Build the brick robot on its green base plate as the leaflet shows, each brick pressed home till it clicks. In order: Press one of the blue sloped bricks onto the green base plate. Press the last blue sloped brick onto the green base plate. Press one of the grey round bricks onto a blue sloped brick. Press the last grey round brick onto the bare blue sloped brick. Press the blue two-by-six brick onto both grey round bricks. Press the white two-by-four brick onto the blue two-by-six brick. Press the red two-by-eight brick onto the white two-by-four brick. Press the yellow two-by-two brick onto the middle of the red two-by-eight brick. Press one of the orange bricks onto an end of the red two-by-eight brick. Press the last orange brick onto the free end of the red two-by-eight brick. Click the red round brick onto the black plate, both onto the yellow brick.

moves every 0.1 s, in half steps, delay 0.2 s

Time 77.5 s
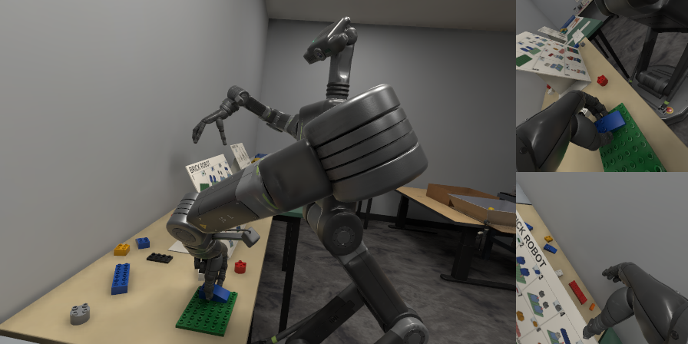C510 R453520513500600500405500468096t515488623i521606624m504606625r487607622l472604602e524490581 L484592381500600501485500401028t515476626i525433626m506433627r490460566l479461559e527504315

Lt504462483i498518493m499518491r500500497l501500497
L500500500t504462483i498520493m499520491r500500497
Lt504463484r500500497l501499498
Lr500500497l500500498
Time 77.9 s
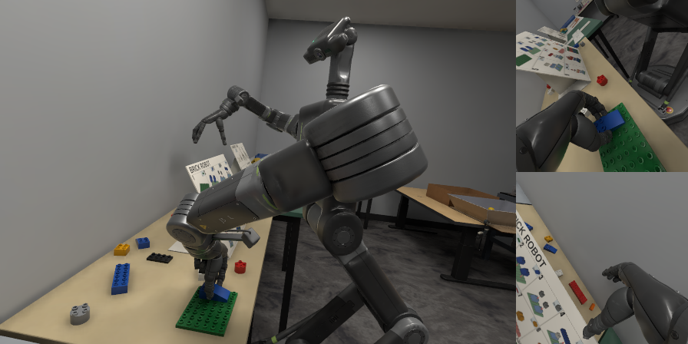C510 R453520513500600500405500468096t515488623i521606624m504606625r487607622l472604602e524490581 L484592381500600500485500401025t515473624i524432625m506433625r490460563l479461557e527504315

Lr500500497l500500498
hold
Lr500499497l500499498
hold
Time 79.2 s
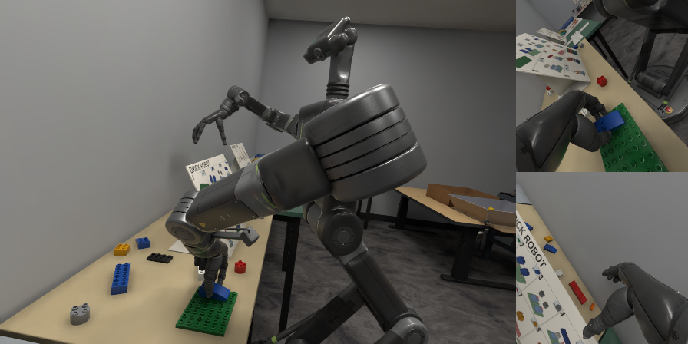C510 R453520513500600500405500468096t515488623i521606624m504606625r487607622l472604602e524490581 L484592381500600500483500401025t515473624i524433625m505433625r490458556l478458551e527504316

L500512500
L501516498e491500503
L501522498
L501528498
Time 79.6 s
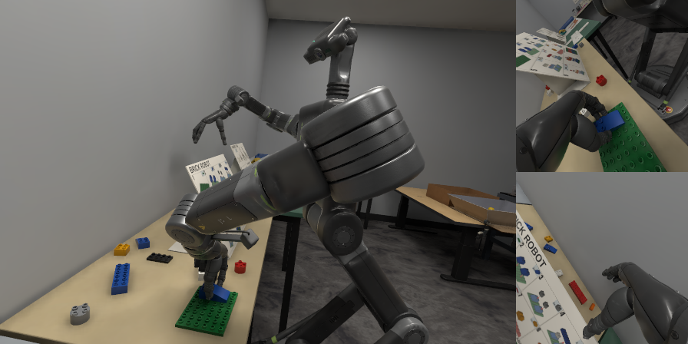C510 R453520513500600500405500468096t515488623i521606624m504606625r487607622l472604602e524490581 L484593381500600500483500401025t515473624i524433625m505433625r489458556l478458551e527505316

L501530498
L501530498
L501530498
hold
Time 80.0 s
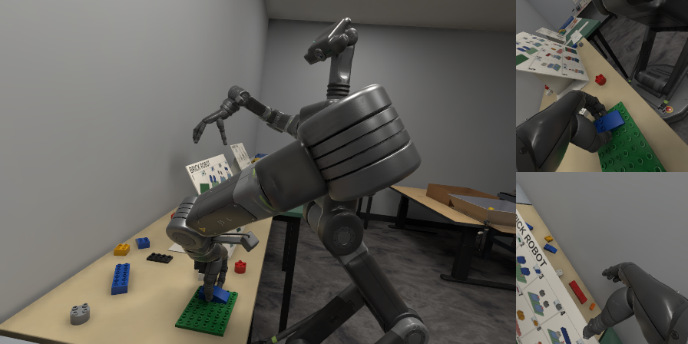C510 R453520514500600500405500468096t515488623i521606624m504606625r487607622l472604602e524491581 L484594381499600501483500401025t515474624i524434624m505434624r489458556l478458551e525505316

hold
L499526496t502479494i499509498m501509497
L501520496t499500500i500500501m500501500
L501512496t500501500i500499500m500499500
L501504496t500501500i500499500m499499500
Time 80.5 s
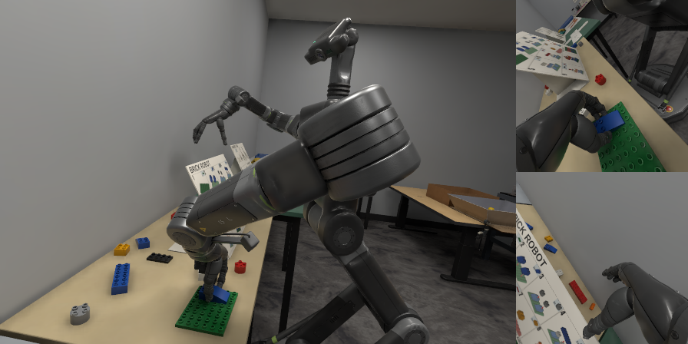C510 R453520514500600500405500468096t515488623i521606624m504606625r487607622l472604602e523491581 L483594381499600500483500401026t515475624i524434625m506434624r489458556l478458551e525505316

L501500496t500502500i500498500m499498500
L501498496t500503500i500498500m500498500
L501492498500498500500t500510500i500490500m500491500r500500503l501502502
L497482501500494500500t500514500i500484500m501485501r500501503l500501502
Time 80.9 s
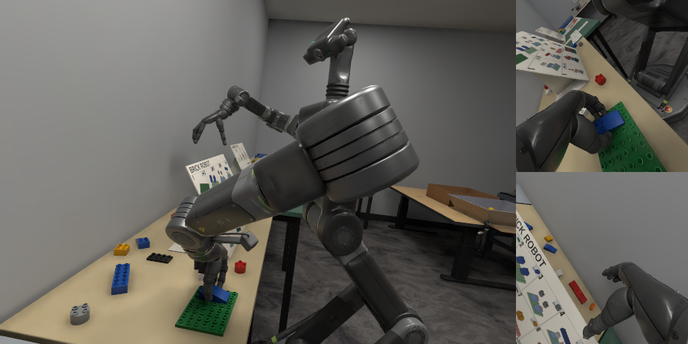C510 R453520514500600500405500469096t515488623i521606624m504606625r487607622l472604602e524491581 L483594381500600500483500401030t515477624i524431625m505432624r489458556l478458551e526505316

L486468510498476499500t500510500i500488500m501489501r500502507l500501504
L475456519497456501500i500496500r500500504l500501503
L463456528496440499500r500500504l501502505e503472499
L455464533497434497500l501501504e483468507
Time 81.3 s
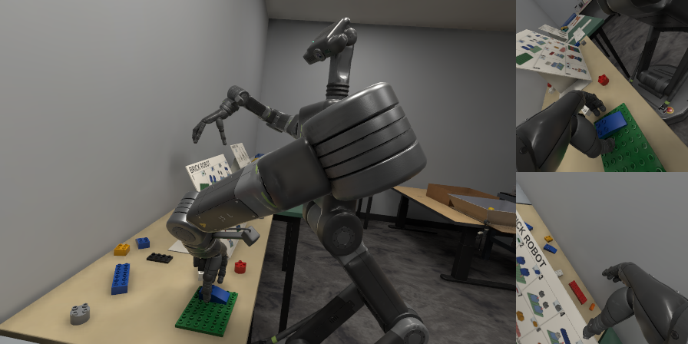C510 R453520513500600500405500468096t515488623i521606624m504606625r487607622l472604602e524491581 L482591381500600500490500400056t515489624i524417625m505418625r490459560l478459553e527503315

L445470539498432493500t500499500r500500502l501501503
L437476542501432492500r500500502
L430480546501432490500e447492525
L415486552504430487500r500501501l500500501e439516532
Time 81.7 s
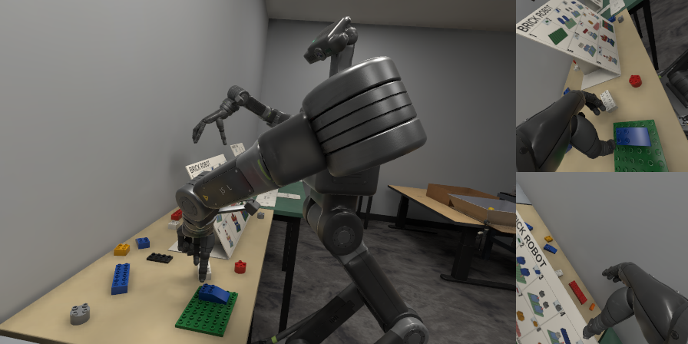C510 R453520513500600500405500468096t515488623i521606624m504606625r487607622l472604602e524490581 L474583388503600497533497406057t515490624i524418625m506418625r490459564l479461559e525497316

L394490559509424484500e423526546
L379494565515424482500e413524559
L376500568521426482500e414526568
L377506571528428484500e424536570
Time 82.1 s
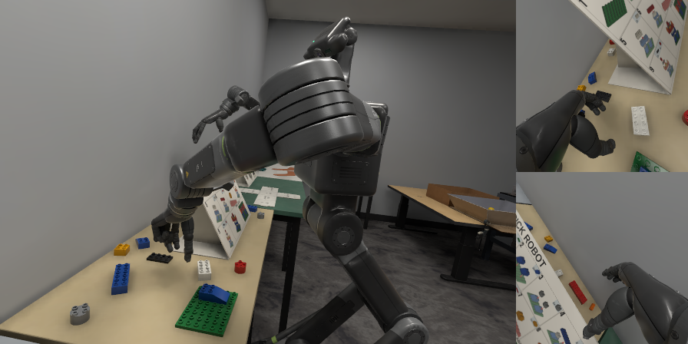C510 R453520513500600500405500469096t515488623i521606624m504606625r487607622l472604602e524490581 L457580398512599504573494432057t515489624i524418625m506418625r490460566l478461560e512498323

L382510575533428490500
L404520580533430496500
L425530587530434504500
L452534581520448509500
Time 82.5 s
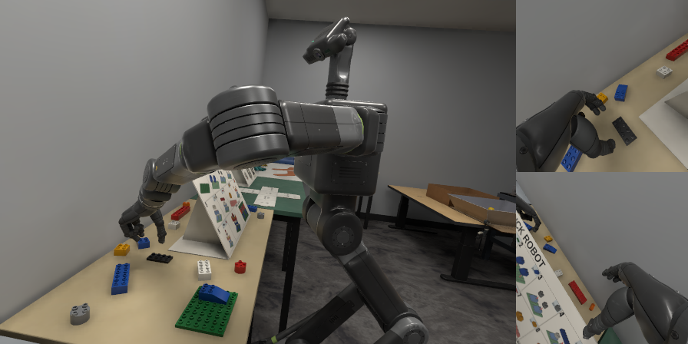C510 R452520514500600500405500469096t515488623i521606624m504606625r487607622l472604602e524491581 L432581414515594529596492474057t515489624i524418625m506418625r490460566l478461560e496505337

L475534568509462509500
L492526548503476509500
L499518529500488506500
L502508513499494504500
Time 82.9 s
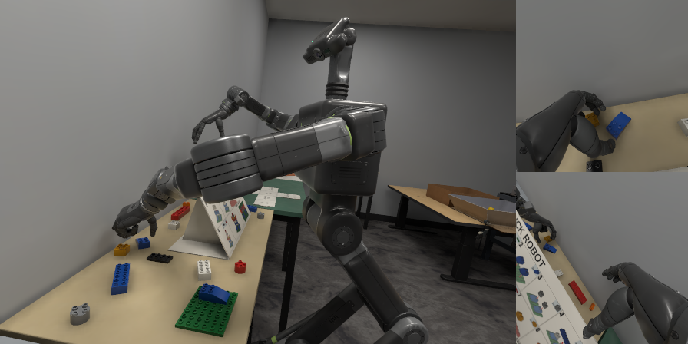C510 R452520514500600500405500468096t515488623i521606624m504606625r487607622l472604602e524491581 L420587431498589545599497510057t515489624i524418625m506418625r490460566l478461560e490521349

L503504503
hold
hold
hold
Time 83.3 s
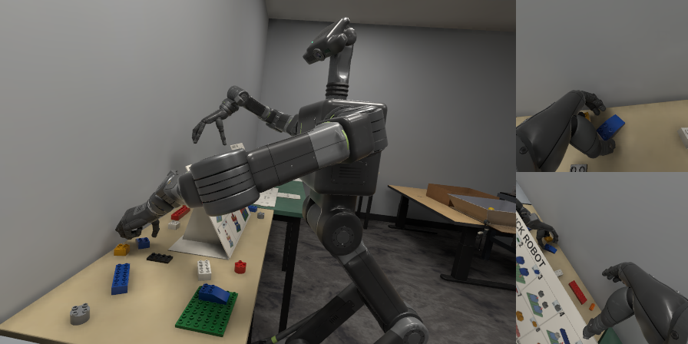C510 R452520514500600500405500469096t515488623i521606624m504606625r487607622l472604602e524491581 L420590435493589545599500516057t515489624i524418625m506418625r490460566l478461560e489526353

hold
hold
L503498497
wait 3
L503508499t500496500i500504500m501503500
L503520499t500494500i500505500m501505500e500506506
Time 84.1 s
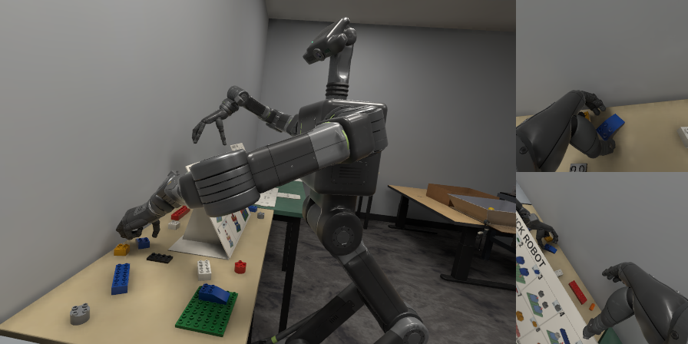C510 R452520514500600500405500468096t515488623i521606624m504606625r487607622l472604602e524491581 L420590435493589545599500516057t515489624i524418625m506418625r490460566l478461560e489526353

L503528499i500505500m500505500
L503526499t500496500i500505500m500505500
L503518497t500496500i500504500m500505500
Li500504500m500505500
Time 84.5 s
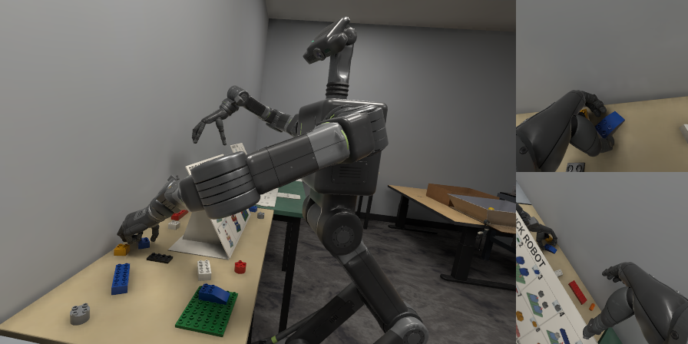C510 R452520514500600500405500468096t515488623i521606624m504606625r487607622l472604602e524490581 L420594435493589545599500516046t515484624i524423625m506423625r490460566l478461560e489527354

Lt500497500i500504500m500505500
L503500499t500497500i500504500m500505500
Lt500497500i500504500m500505500
Lt500496500i500504500m500505500
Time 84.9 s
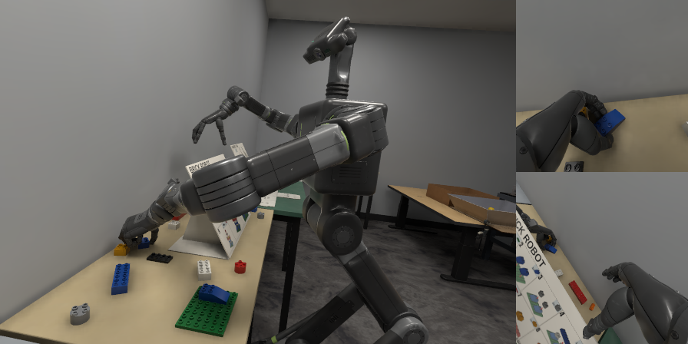C510 R453520514500600500405500468096t515488623i521606624m504606625r487607622l472604602e524490581 L420596435493589545599500516037t515480624i524428625m507429625r490460566l478461560e490528354

Lt500501500i500499500m500505500
L501498498m500505500
L501488496m500505500
L501474492499504497500t500494499i499503499m499502499
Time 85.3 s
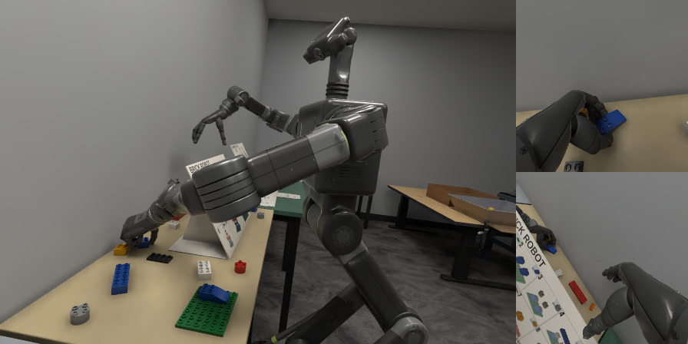C510 R453520514500600500405500468096t515488623i521606624m504606625r487607622l472604602e524490581 L420596435493589545599500516033t515480624i524429625m507434625r490460566l478461560e490528354

L499454472498520493500t502478495i498510498m499507496r500499498l501499498
L501444452497536491500t502476494i499511498m499508496r500500497
L507454441496542492500t501482496i499508499l501500497e499410458
L518474445497544495500t501479495i499510498m500511496r500500497l501500497
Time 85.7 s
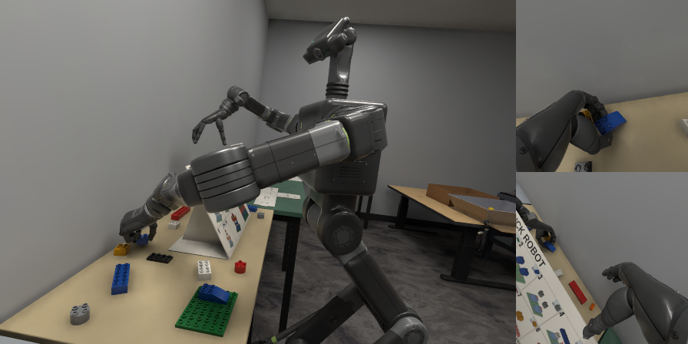C510 R452520514500600500405500468096t515488623i521606624m504606625r487607622l472604602e524490581 L420590432500590544600497507029t515477624i523431625m506436625r490459565l479461559e489524352

L522486446499544496500t502475493i499512497m500513495r500500497
L523488449499542497500t503470490i499515495m499516493r500500497l500500498
L532496448500546500500t504467488i498517495m499518492r500499497l500500498e531520464
L545506448502552501500l500500498e548558457
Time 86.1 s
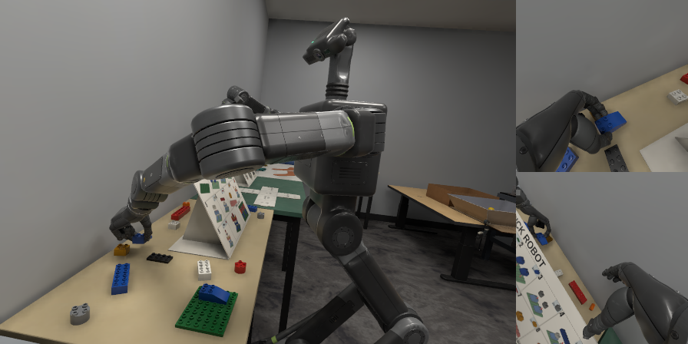C510 R452520514500600500405500468096t515488623i521606624m504606625r487607622l472604602e524491581 L424585420516590540597493477027t514476624i524432625m507435625r490460561l479461555e490509345

L554512444504554501500t504474492i498512497m499514494r500499497l500499498e553574461
L565516439505560504500t504470490i498514496m498516493l500499498e555574468
L581526428505570504500t505467488i498516495m498517492r500499498e551560473
L587532422508574503500t505465486i498517494m499518491l500499499e540542480
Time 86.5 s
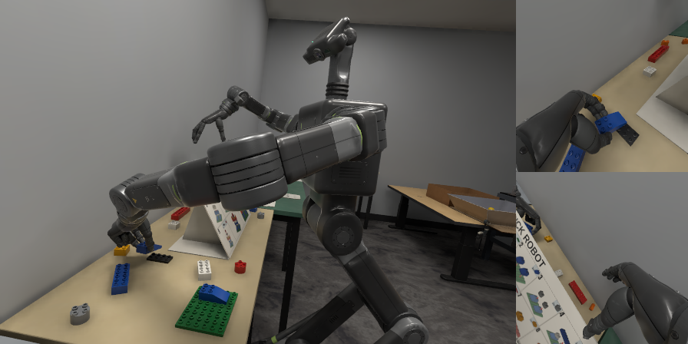C510 R452520514500600500405500468096t515488623i521606624m504606625r487607622l472604602e524491581 L434587410528590533583494445027t514476624i524432625m506436625r490459558l478460553e498517337

L583530429508566501500r500499499
L567526444506554500500r500499499l500499499
L547522461504540499500
L528516478503524499500
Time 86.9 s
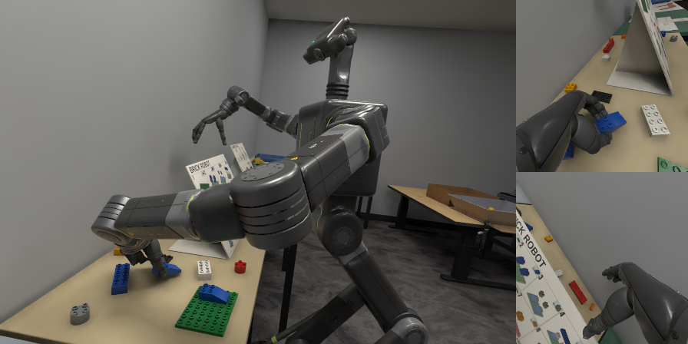C510 R453520513500600500405500468096t515488623i521606624m504606625r487607622l472604602e524491581 L450593395539589522550499413027t514475624i523432625m506436625r490458556l478459551e507526332

L514510490500512500500t504468488i498516495m500517492
Lt503476492i499512496m500513494
L503504497498502499500t503475492
Lt503470490i498514496m499515493
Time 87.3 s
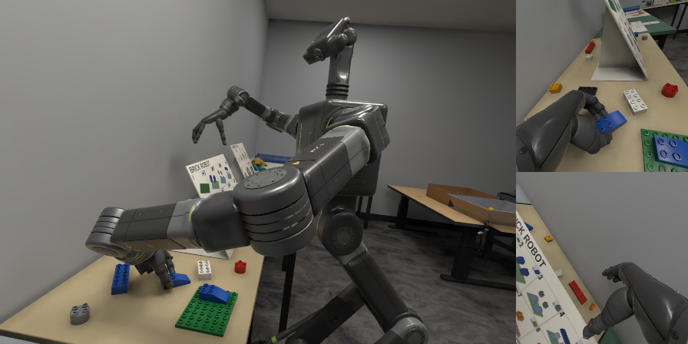C510 R453520514500600500405500469096t515488623i521606624m504606625r487607622l472604602e524491581 L456595391542589517536501407027t515476624i523432625m506436625r490457556l478458551e509529332

Lt504467487i498516495m499517492
Lt504465486i498517495m499518491
Lt503471490i498514496m499515493
L501500498t501489498i499505499m500506498
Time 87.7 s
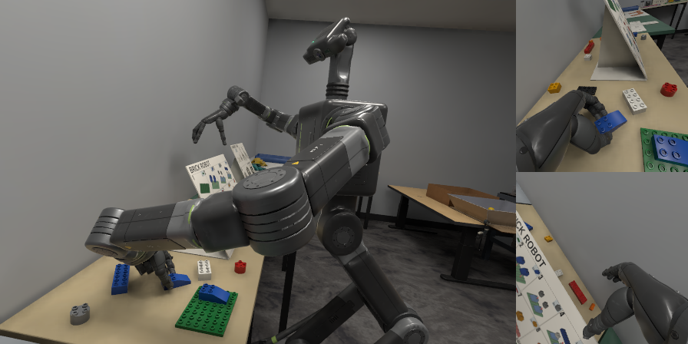C510 R453520514500600500405500468096t515488623i521606624m504606625r487607622l472604602e524491581 L456596390543589517536500407027t515476624i524432624m506436625r490457556l478458551e508529332

L501498498t500501500i500499500m500499500
L501498498t500501500i500499500m500499500
Lt500501500i500498500m500498500
Lt500501500i500498500m500498500
L500496500t500504500i500495500m500494500r500500501l500500501
L500492500t500508500i500491501m500486500r500500503l500501504
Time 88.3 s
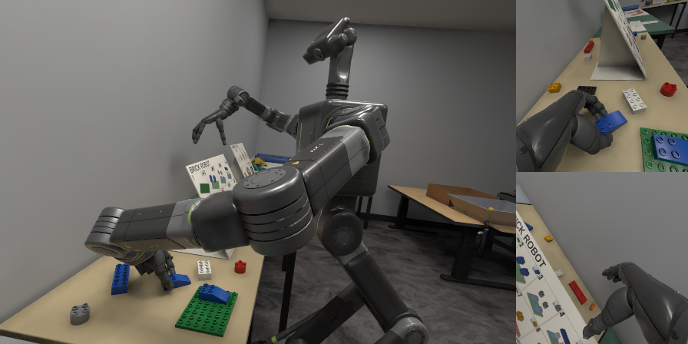C510 R453520513500600500405500468096t515488623i521606624m504606625r487607622l472604602e524491581 L456596390543589516536500407032t515478624i523430625m506434625r490457556l478458551e508528332

L502486501499500502500t500506500m500489500r500503505l500501503
L504474499496494511500i500497500m500495500r500502506l501502505
L508462501491488522500r500501503l500500503
L516464503480478540500r500500502l500500503
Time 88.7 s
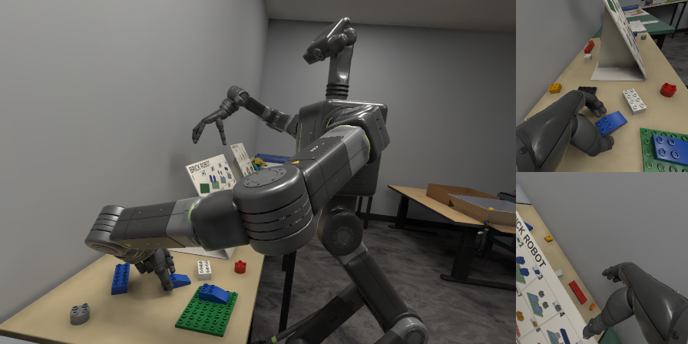C510 R453520513500600500405500468096t515488623i521606624m504606625r487607622l472604602e524491581 L456594390542589516536500407048t514485624i524422625m506422625r490458559l478459554e509528332

L521476507472470552500r500500502l500500502e563442443
L522486509475472549500e550450458
L516494509484480537500r500500502
L509500505491490520500r500500502l501500501
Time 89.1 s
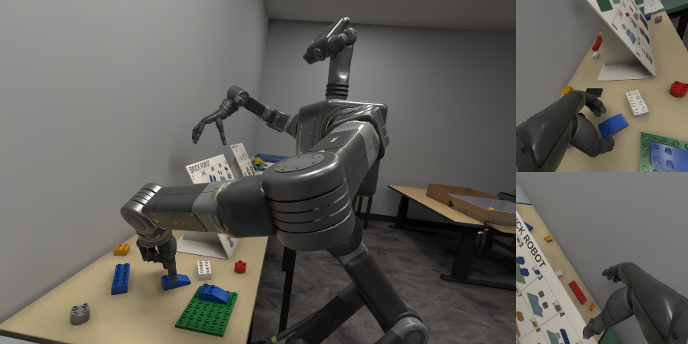C510 R453520513500600500405500468096t515488623i521606624m504606625r487607622l472604602e524491581 L457589390517598507549498413049t514486624i524422625m506421625r490460563l478460558e519520322

hold
Ll501501501
hold
L500500500
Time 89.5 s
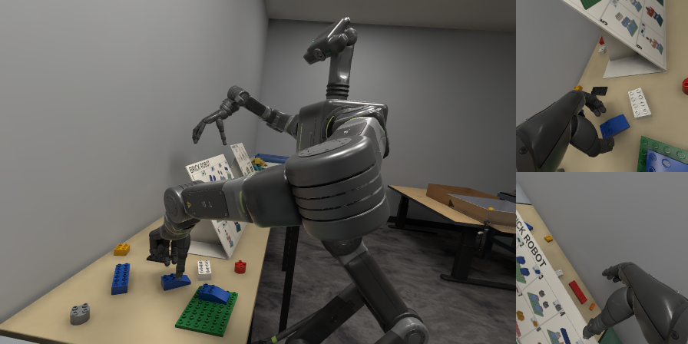C510 R453520514500600500405500469096t515488623i521606624m504606625r487607622l472604602e524491581 L459588392500600500557500418049t514486624i524422625m506421625r490460565l479460559e523516319

hold
hold
L499500502
hold
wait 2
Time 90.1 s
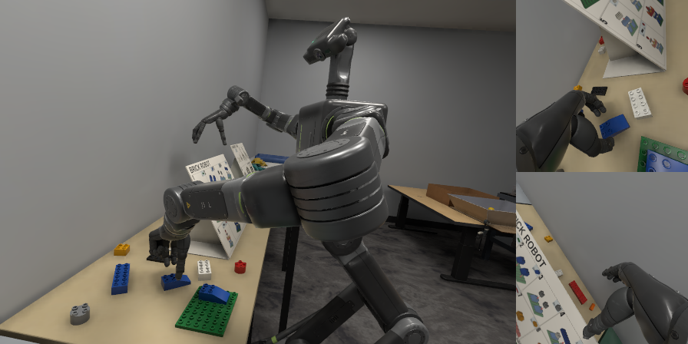C510 R453520513500600500405500468096t515488623i521606624m504606625r487607622l472604602e524491581 L458589392500600500557500418049t514486624i524422625m506421625r490460566l479461559e523516319

L501510498t501495500i500504500m500505500
L501522498
L501530498500502500500t500495500i500504500m500505500
L501528498t500496500i500504500m500505500
L500518500t500497500m500505500
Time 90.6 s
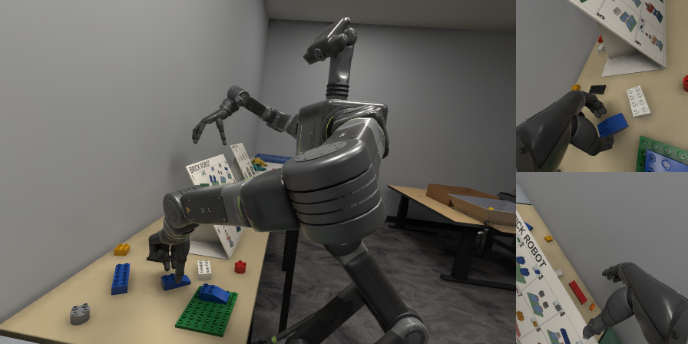C510 R453520513500600500405500468096t515488623i521606624m504606625r487607622l472604602e524491581 L458592392500600500557500418041t515482624i523425625m506426625r490460566l479461559e523517319

Lt500497500i500504500m500505500
Lt500497500i500504500m500505500
Lt500497500m500505500
L501496498t500501500i500503500m500500499
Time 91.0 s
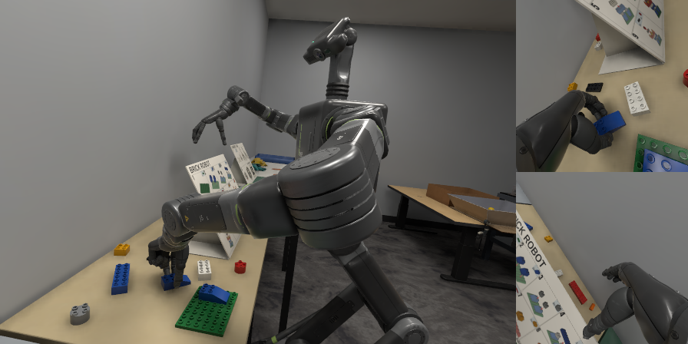C510 R453520513500600500405500468096t515488623i521606624m504606625r487607622l472604602e524491581 L458595392500600500556500417032t515478624i523430625m506432625r490460566l479461559e522519320

L501494498i500503500m500500499
L504476495500504500500i500503501
L510458489500512500500i500504500
L529444463498530499500i500505500m500499500
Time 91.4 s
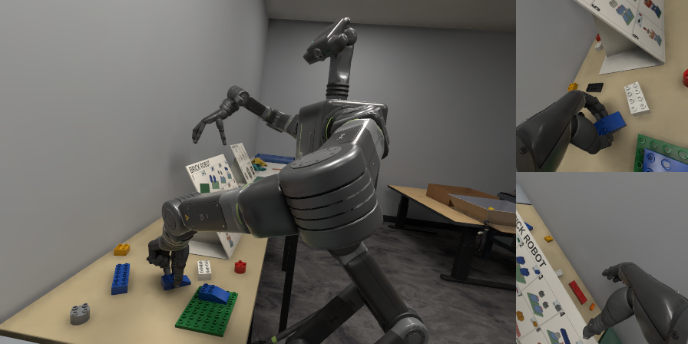C510 R453520513500600500405500468096t515488623i521606624m504606625r487607622l472604602e524491581 L458593391500600500555500417031t515479624i524434625m506433625r490460566l479461559e523518320

L554442438498548499500t501491499i500504499m500503500
L575458413500562500500t502476494i499509497m499510497r500500498l500500498
L587484403503568499500t504463487i497516494m499516494r500500497
L579512408503564499500t504462485i497519492m499517492l501500497
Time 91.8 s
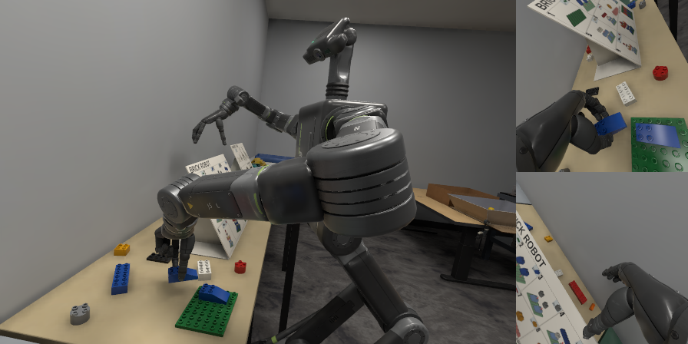C510 R453520514500600500405500468096t515488623i521606624m504606625r487607622l472604602e524491581 L466584383499600499535499406028t515478624i524436626m506434625r490460566l479461559e529513316

L559528429501554498500t504462485i497521492m499518492r500500497
L537534458499538497500r500500497l501499497
L518528479499522497500m500518492r500500497
L506518494r500500497l500500498
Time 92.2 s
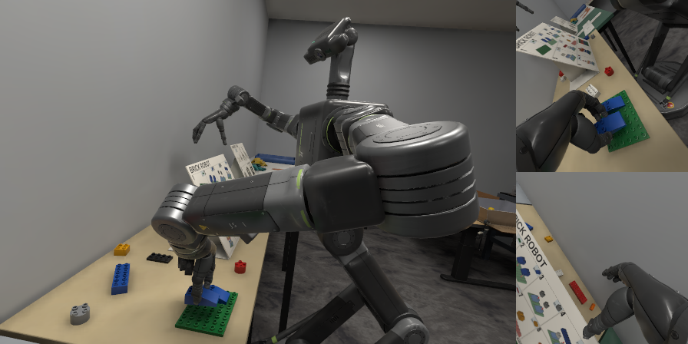C510 R453520513500600500405500468096t515488623i521606624m504606625r487607622l472604602e524491581 L480586366499600500494500400025t515476624i524436625m505435625r491460562l479461556e540510312

Lr500500497l500500498
hold
L500498500
Lr499499499l500499499
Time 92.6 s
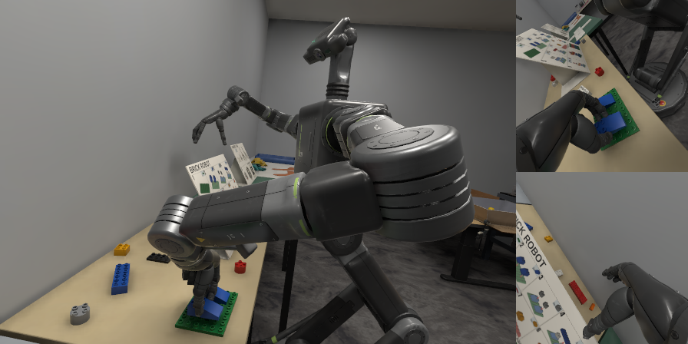C510 R453520513500600500405500469096t515488623i521606624m504606625r487607622l472604602e524491581 L482589365500600500488500401025t515476624i524436625m507435625r491460558l479460553e539512313

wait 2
L499502504500504500500t505461484r500499499l500499499
L498506506503506499500
L499508504e489500503
L499508502r500498499
L500506500
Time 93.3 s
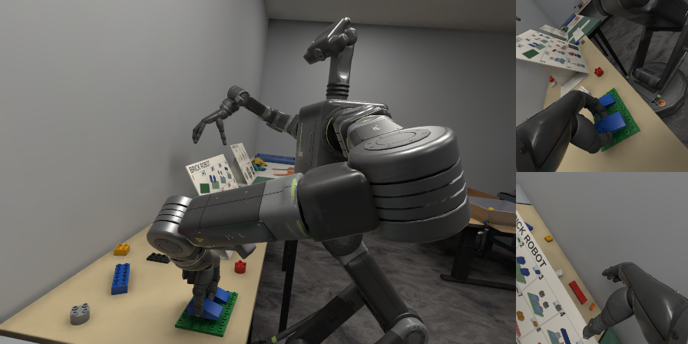C510 R453520513500600500405500468096t515488623i521606624m504606625r487607622l472604602e524491581 L481590365500600500486500401025t515476624i524436625m507435625r490459556l478458551e538512313

L500506500
L500506500
L500508500
L500514500
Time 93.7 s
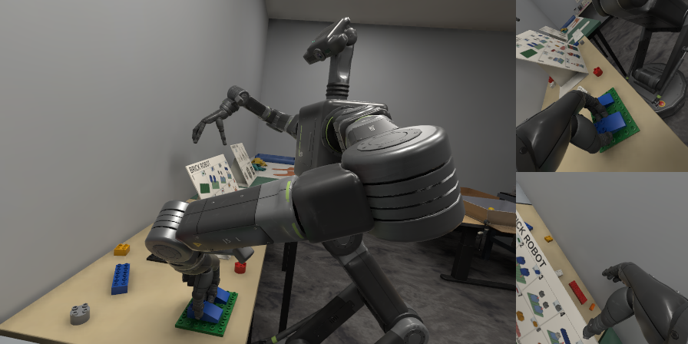C510 R453520513500600500405500468096t515488623i521606624m504606625r487607622l472604602e524491581 L481592365501600501485501401025t515476624i524436625m507435625r490457556l478458551e537512313

L500518500
L500524500
L500530500498500499500
L500534500
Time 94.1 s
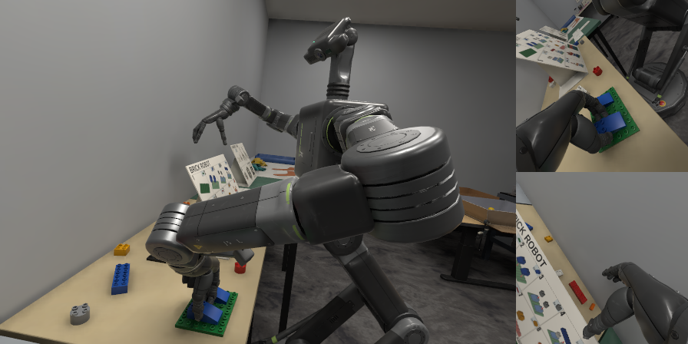C510 R453520514500600500405500468096t515488623i521606624m504606625r487607622l472604602e524491581 L481592366500600501486501401025t515476624i524437625m507436624r490457556l478458551e537513313

L501538498
L501538498
hold
L501532496
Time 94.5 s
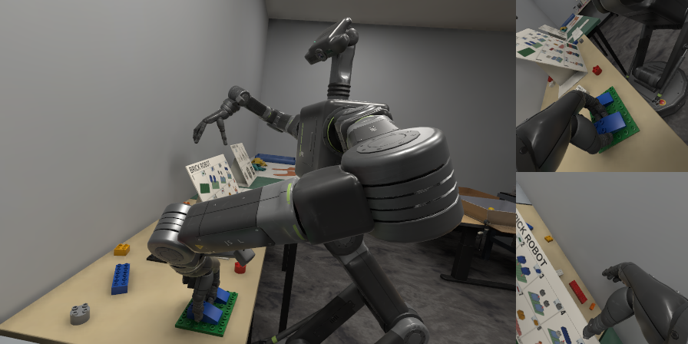C510 R453520514500600500405500468096t515488623i521606624m504606625r487607622l472604602e524491581 L481593366499600500486500401025t515477624i524438624m507437623r490457556l478458551e537513313

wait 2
L501526496t502478494i499509497m499508498
L501520496t500499500i500501500m500501500
L501512496t500501500i500499500m500499500
L501500496t500501500i500499500m500499500
